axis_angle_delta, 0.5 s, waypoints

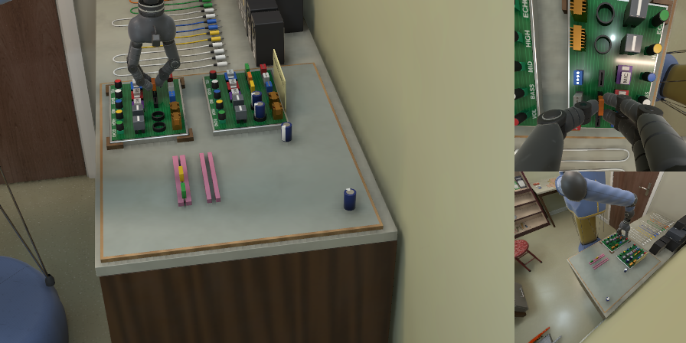R 603 98 71, -7 -1 -100, -98 -16 7, 4, tips 0 -13 176, 15 14 178, -15 14 178. Base. Camera 878 -1715 1112, -1 81 -59, 100 0 -3

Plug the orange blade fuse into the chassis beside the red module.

position: 0.1 0.0 -0.9; gripper: 0.0; thumb: 0.0 2.9 -1.6; index: 0.0 -2.4 -1.1; middle: 0.0 -2.3 -1.1
